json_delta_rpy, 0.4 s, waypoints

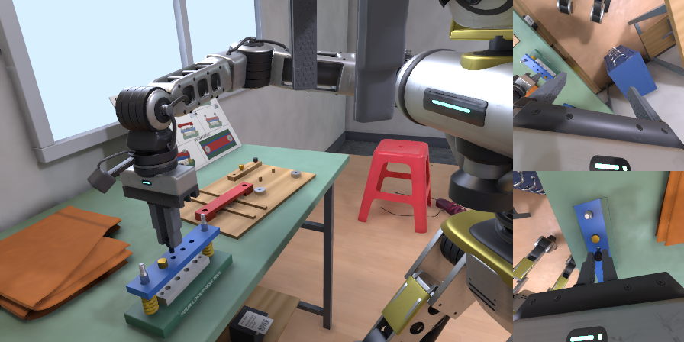R 523 -88 119, 0 0 -100, 78 -63 0, 14. L 361 180 382, 0 0 -100, 0 100 0, 110. Base. Camera 462 421 424, -16 -91 -38, -98 20 -7

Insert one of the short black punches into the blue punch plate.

{"right": {"position": {"x": -0.1, "y": 0.1, "z": -19.1}, "rotation": {"roll": 0.1, "pitch": 0.3, "yaw": 0.0}, "grip": 0.00}, "base": {"forward": -0.1, "left": 0.1, "turn_left": 0.0}}
